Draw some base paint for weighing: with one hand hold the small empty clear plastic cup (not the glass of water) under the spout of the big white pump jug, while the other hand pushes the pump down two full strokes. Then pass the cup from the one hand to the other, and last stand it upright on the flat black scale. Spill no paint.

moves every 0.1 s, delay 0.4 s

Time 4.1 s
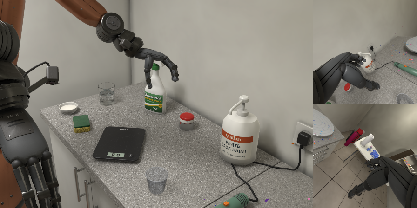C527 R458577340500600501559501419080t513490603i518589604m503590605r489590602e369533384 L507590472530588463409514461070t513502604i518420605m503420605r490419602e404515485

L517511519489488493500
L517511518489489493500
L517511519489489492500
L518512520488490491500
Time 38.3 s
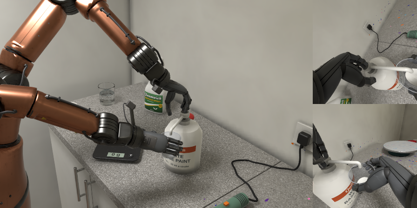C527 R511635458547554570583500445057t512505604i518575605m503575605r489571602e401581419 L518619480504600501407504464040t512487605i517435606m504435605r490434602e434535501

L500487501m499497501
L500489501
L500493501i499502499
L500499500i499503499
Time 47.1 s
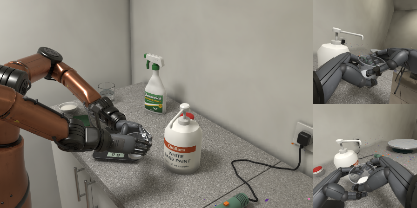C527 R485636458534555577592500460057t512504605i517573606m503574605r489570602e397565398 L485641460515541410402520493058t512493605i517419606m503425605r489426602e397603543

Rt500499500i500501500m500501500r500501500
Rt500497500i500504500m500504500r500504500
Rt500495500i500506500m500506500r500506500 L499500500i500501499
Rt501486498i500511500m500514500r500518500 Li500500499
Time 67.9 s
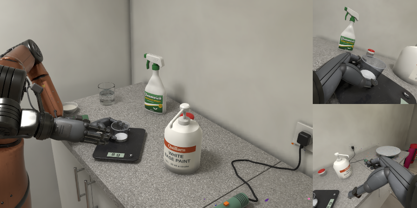C527 R457608431534555577592500460080t513489603i518588605m503589605r489590602e368538373 L465663517585531457451518415062t512495605i517419607m503422605r489423602e379595543

Lt501502500i500496499
Li500501500
hold
Li500501500
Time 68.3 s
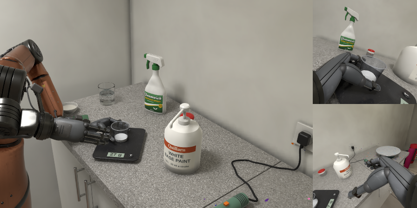C527 R457608431534555577592500460080t513489603i518588605m503589605r489590602e368538373 L465663517585531457451518415080t512506604i517413605m503414605r489414602e379595543

hold
hold
L496498502
L490496505
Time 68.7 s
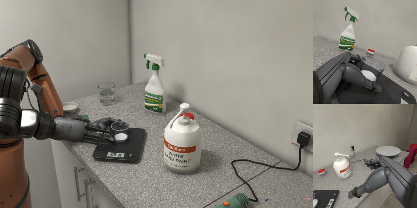C527 R457608431534555577592500460080t513489603i518588605m503589605r489590602e368538373 L465663517585531457451518415081t513508604i517415605m503414605r489413602e379595543

L481492509
L472486514499500499500
L473475515498501499500e483465494
L482461511495503498500e492452493
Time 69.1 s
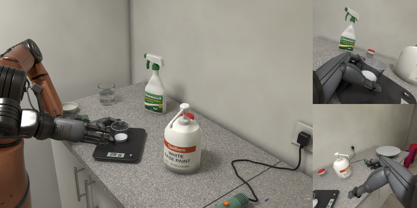C527 R457608431534555577592500460080t513489603i518588605m503589605r489590602e368538373 L464663518585531457451518415081t513508604i517414605m503414605r489413602e377594542

L498454503493505497500e493455491
L515455495492506497500e495466491
L529463489492506497500
L539471485493505497500
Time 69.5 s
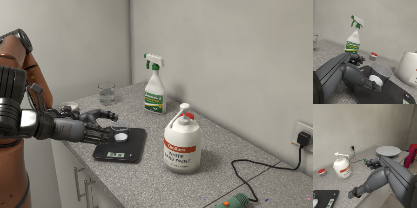C527 R457608431534555577592500460080t513489603i518588605m503589605r489590602e368538373 L453652523585528455449516415081t513508604i517414605m503414605r489413602e371579540

L545477482494505498500
L547480481494505498500
L546481480494504498500
L546482480494504498500
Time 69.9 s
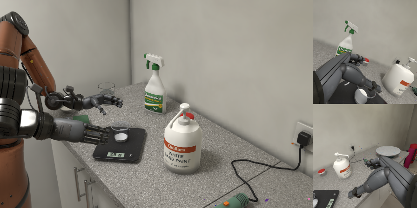C527 R457608431534555577592499460080t513489603i518588605m503589605r489590602e368538373 L462637520582520446444510418081t513508604i517414605m503414605r489413602e371569538

L546484478495503498500
L546488476496503498500
L544492473497502499500
L542495471497502499500
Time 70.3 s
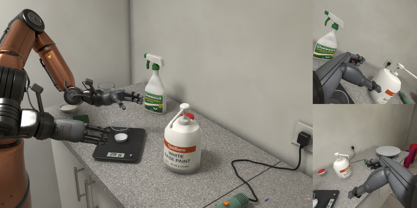C527 R457608431534555577592500460080t513489603i518588605m503589605r489590602e368538373 L482628511578512439438504421081t513508604i517414605m503414605r489413602e385568540

L536498473
L529501477
L521501482
L514501487
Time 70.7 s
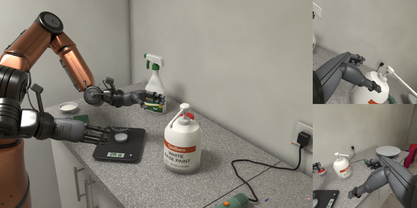C527 R457608431534555577592500460080t513489603i518588605m503589605r489590602e368538373 L504623499576506435435500424081t513508604i517414605m503414605r489413602e406571540

L507501493
hold
hold
L500499501
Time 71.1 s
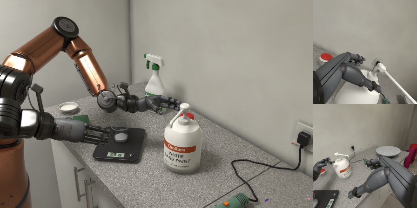C527 R457608431534555577592500460080t513489603i518588605m503589605r489590602e368538373 L513623491575505435435500424081t513508604i517414605m503414605r489413602e416574538

hold
hold
hold
hold
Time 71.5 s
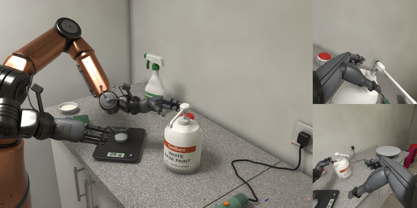C527 R457608431534555577592500460080t513489603i518588605m503589605r489590602e368538373 L514624490576505435435500424081t513508604i517414605m503414605r489413602e419574537

hold
hold
hold
hold
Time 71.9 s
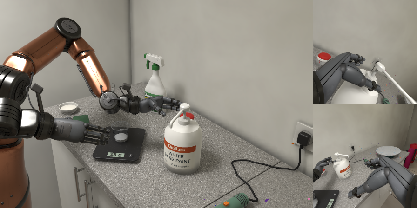C527 R457608431534555577592500460080t513489603i518588605m503589605r489590602e368538373 L514623490576505435435500424081t513508604i517414605m503414605r489413602e419574537

hold
hold
hold
hold
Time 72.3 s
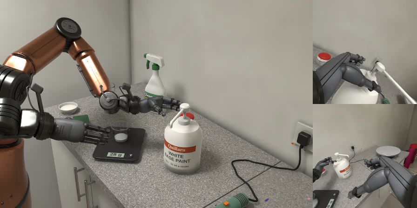C527 R457608431534555577592500460080t513489603i518588605m503589605r489590602e368538373 L514623490576505435435500424081t513508604i517414605m503414605r489413602e419574537

hold
hold
hold
hold
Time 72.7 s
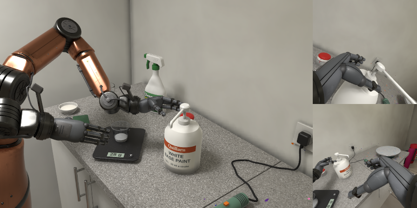C527 R457608431534555577592500460080t513489603i518588605m503589605r489590602e368538373 L514623490576505435435500424081t513508604i517414605m503414605r489413602e419574537

hold
L503500496
L508500493
L514500488e514507496
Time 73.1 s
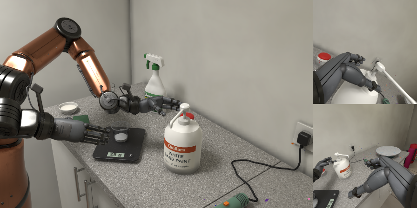C527 R457608431534555577592500460080t513489603i518588605m503589605r489590602e368538373 L514623490576505435435500424081t513508604i517414605m503414605r489413602e419574537

L518500485e518509494
L520501483
L519501483
L516500486
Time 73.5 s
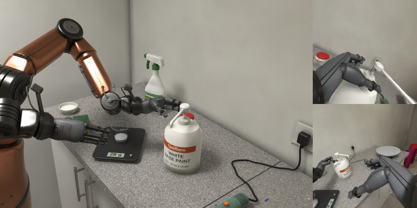C527 R457608431534555577592500460080t513489603i518588605m503589605r489590602e368538373 L518624487576505435435500424081t513508604i517414605m503414605r489413602e422576536

L513500489
L509500492
L506500495
hold
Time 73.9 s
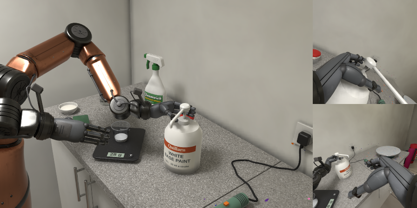C527 R457608431534555577592500460080t513489603i518588605m503589605r489590602e368538373 L525624481576505435435500424081t513508604i517414605m503414605r489413602e429578533

L500499499
L500499499
hold
hold
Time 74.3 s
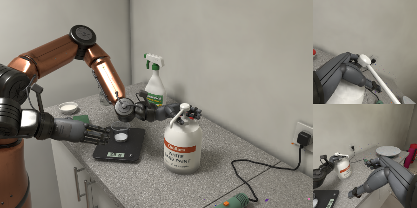C527 R457608431534555577592500460080t513489603i518588605m503589605r489590602e368538373 L529624478576505435435500424081t513508604i517414605m503414605r489413602e433580531

Li500504500m500509500
Li501514502m500517500
Li501518502m499514501
Li502518501m500517498
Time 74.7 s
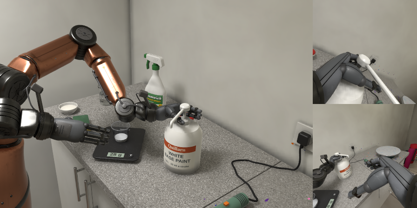C527 R457608431534555577592500460080t513489603i518588605m503589605r489590602e368538373 L529624478576505435435500424081t513508604i517414605m503414605r489413602e434579531

Li501518499m500516496
Li500517497m501516495
Li499517496m501515494
Li498516494m501513495
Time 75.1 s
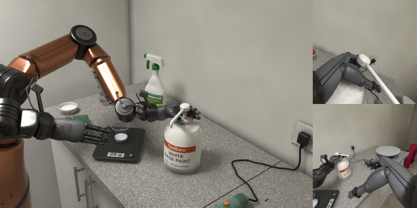C527 R457608431534555577592500460080t513489603i518588605m503589605r489590602e368538373 L529624478576505435435500424063t513508604i519432607m503431606r489413602e434579531

Li498515493m500512495
Li499515492m500511496
Li499514491m500510495
Li500511491m501508496
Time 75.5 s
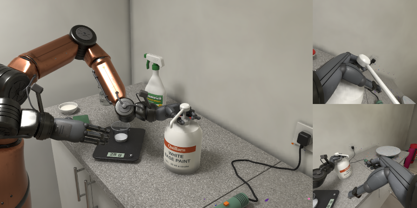C527 R457608431534555577592500460080t513489603i518588605m503589605r489590602e368538373 L529624478576505435435500424043t513508604i518453603m504452599r489413602e434579531

Li500503496
Li499499499m500502499
Li500496503
L499499500499500500500i501494505
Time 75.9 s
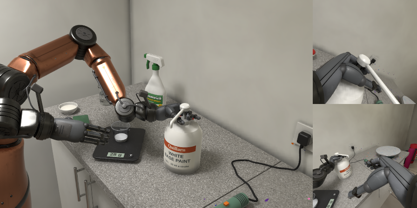C527 R457608431534555577592500460080t513489603i518588605m503589605r489590602e368538373 L529624478576505435435500424028t513508604i517470592m504464593r489413602e434579531

L499498500498500499500i502493506
L499497501498500499500i501494505
L500497501497500499500i500496503
L500497500496500499500i499501500
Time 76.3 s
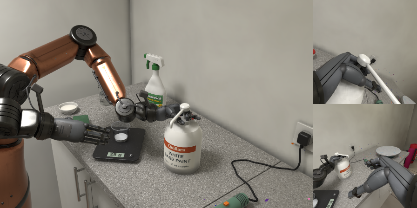C527 R457608431534555577592500460080t513489603i518588605m503589605r489590602e368538373 L529624478575505435435499424028t513508604i516468593m504466592r489413602e434580531

L500498500496500499500i500506496
L500498500496500499500i501509492
L500498500496500499500i500506494
L500496500497500499500i500502497
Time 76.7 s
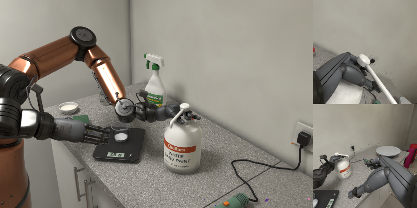C527 R457608431534555577592500460080t513489603i518588605m503589605r489590602e368538373 L529623478576501434435497424030t513508604i517463598m504466592r489413602e433581531

L499493499498500499500i499498501
L499491499i500496503
L499489500i501494505
L499487499i501494506
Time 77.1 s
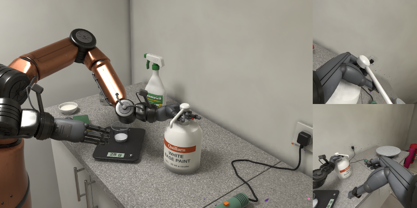C527 R457608431534555577592500460080t513489603i518588605m503589605r489590602e368538373 L529623478576496435434493425027t513508604i517471591m504466592r489413602e433583532

Lt501500500i501493506
L498488498i500495504
L498490499
Li500505495
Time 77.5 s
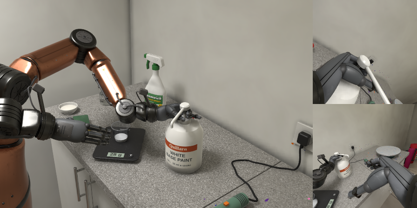C527 R458609432534555577592500460080t513489603i518588605m503589605r489590602e368538373 L529622478576494435435492425028t511507604i517468594m504466592r489413602e432583532

Li500508494
L499494500503500501500i499509492
Li499509491
L498494499503500501500i498507493
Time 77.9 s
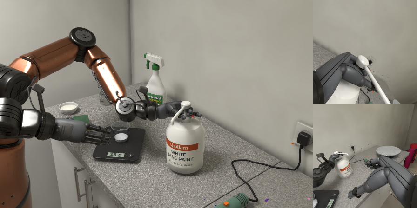C527 R458608431534555577592500460080t513489603i518588605m503589605r489590602e368538373 L529620478575493435434492425029t510506604i517463598m504466592r489413602e432582532

Li498502497
hold
hold
Li502491508
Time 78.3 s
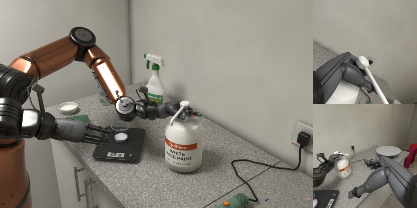C527 R458609432534555577592500460080t513489603i518588605m503589605r489590602e368538373 L529620478576494435434493425027t509509603i516472590m504466592r489413602e432581532

Li502488510
Li501487509
Li499486508
Li500492505
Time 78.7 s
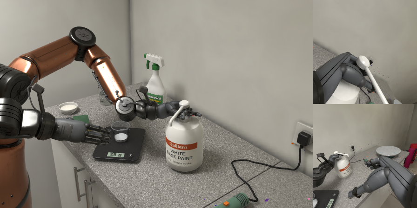C527 R458609432534555577592500460080t513489603i518588605m503589605r489590602e368538373 L529620478576495435435493425027t510508604i515473589m504466592r489413602e432581532

Li501503500
hold
Lm500501500
L498494499
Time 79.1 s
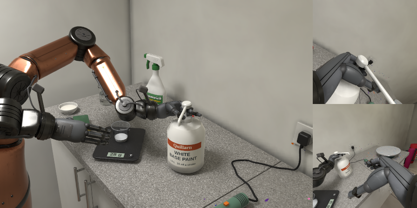C527 R458609432534555577592500460080t513489603i518588605m503589605r489590602e368538373 L529620478576495435435493425032t511507604i516458600m504466592r489413602e432581532

hold
hold
hold
hold
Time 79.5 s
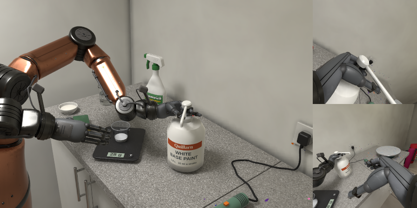C527 R458609432534555577592500460080t513489603i518588605m503589605r489590602e368538373 L529620478576495435435493425032t510508604i517460599m504466592r489413602e432581532

hold
hold
hold
hold
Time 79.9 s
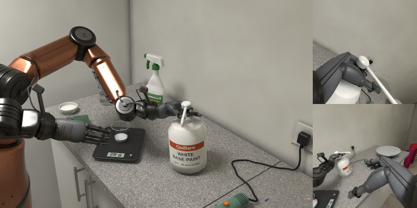C527 R458609431534555577592500460080t513489603i518588605m503589605r489590602e368538373 L529620478576495435435493425031t511508604i517462599m504467592r489413602e432581532

hold
hold
hold
hold
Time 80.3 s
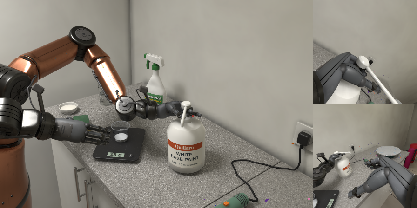C527 R458609431534555577592500460080t513489603i518588605m503589605r489590602e368538373 L529620478576495435435493425031t511508604i517462599m504467592r489413602e432581532

hold
hold
hold
hold
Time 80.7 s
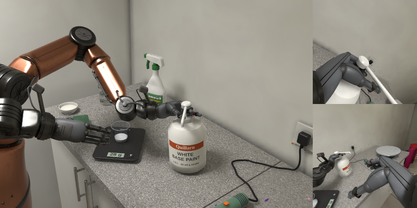C527 R458609432534555577592500460080t513489603i518588605m503589605r489590602e368538373 L529620478576495435435493425031t511508604i517462599m504467592r489413602e432581532

hold
hold
hold
hold
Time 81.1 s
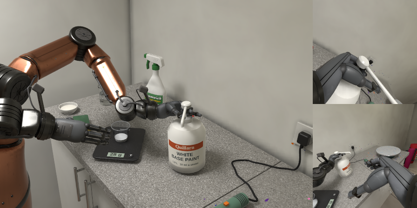C527 R458609432534555577592500460080t513489603i518588605m503589605r489590602e368538373 L529620478576495435435493425031t511508604i517462599m504467592r489413602e432581532

hold
hold
hold
hold
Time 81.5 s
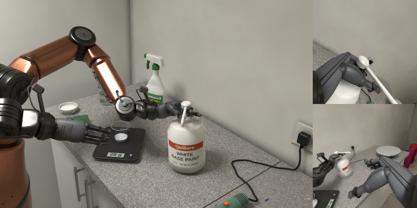C527 R458609432534555577592500460080t513489603i518588605m503589605r489590602e368538373 L529620478576495435435493425031t511508604i517462599m504467592r489413602e432581532

hold
hold
hold
hold
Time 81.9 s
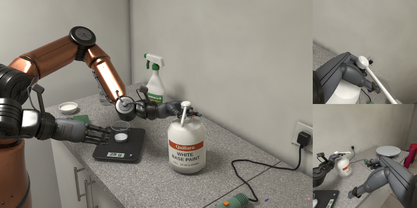C527 R458609432534555577592500460080t513489603i518588605m503589605r489590602e368538373 L529620478576495435435493425031t511508604i517462599m504467592r489413602e432581532

hold
hold
hold
hold
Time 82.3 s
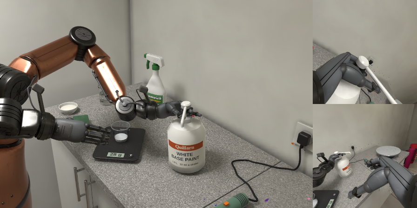C527 R458609432534555577592500460080t513489603i518588605m503589605r489590602e368538373 L529620478576495435435493425031t511508604i517462599m504467592r489413602e432581532

hold
hold
hold
hold
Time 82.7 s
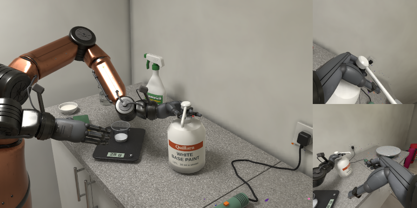C527 R458609431534555577592500460080t513489603i518588605m503589605r489590602e368538373 L529620478576495435435493425031t510508604i517462599m504467592r489413602e432581532

hold
hold
hold
hold
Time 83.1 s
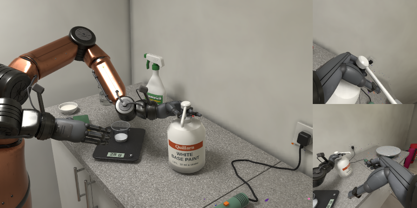C527 R458609431534555577592500460080t513489603i518588605m503589605r489590602e368538373 L529620478576495435435493425031t510508604i517462599m504467592r489413602e432581532

hold
hold
Li500503499
Li500505497
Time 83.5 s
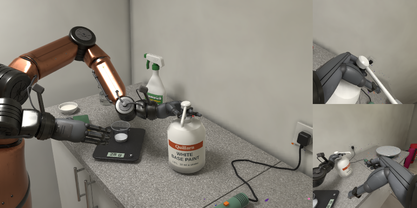C527 R458609431534555577592500460080t513489603i518588605m503589605r489590602e368538373 L529620478576495435435493425031t511508604i517462599m504467592r489413602e432581532

Li500507496
hold
Li500505497
hold
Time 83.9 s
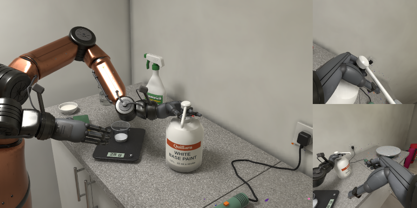C527 R458609432534555577592500460080t513489603i518588605m503589605r489590602e368538373 L529620478576495435435493425030t509508604i517463599m504467592r489413602e432581532

hold
hold
hold
hold
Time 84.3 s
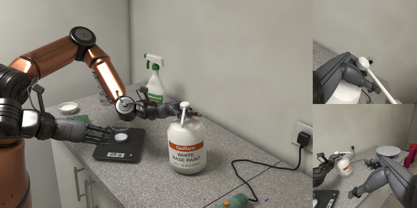C527 R458609431534555577592500460080t513489603i518588605m503589605r489590602e368538373 L529620478576495435435493425028t511508604i517468595m504467592r489413602e432581532

hold
L500493500
L502493500501500500500e500504500
L504492501500500500500e500506500
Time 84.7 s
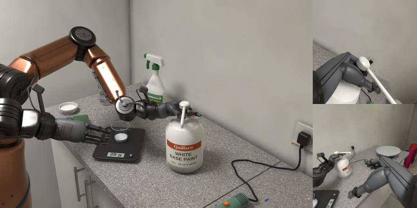C527 R458609432534555577592500460080t513489603i518588605m503589605r489590602e368538373 L529620478576495435435493425028t511508604i517469595m504467592r489413602e432581532

L507492503500500500500e501502499
L510491504500501499500e505498496
L513491505500502499500e507498495
L517492508501502500500e506499496
